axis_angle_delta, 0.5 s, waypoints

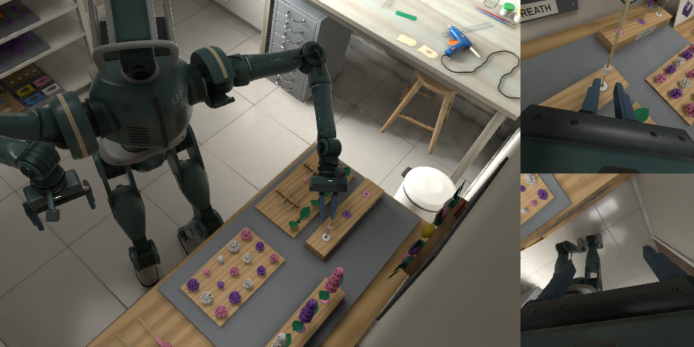R 312 -314 385, 0 0 -100, 0 -100 0, 110. L 512 366 124, 71 -40 -58, -50 -87 -1, 22. Base. Camera 980 -279 1369, -46 35 -82, 51 85 8

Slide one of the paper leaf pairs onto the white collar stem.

right position: 0.0 0.0 0.0
left position: -4.8 -3.0 -2.7; rotation: 0.38 0.33 -0.86 34.0
base: 0.0 0.0 0.0
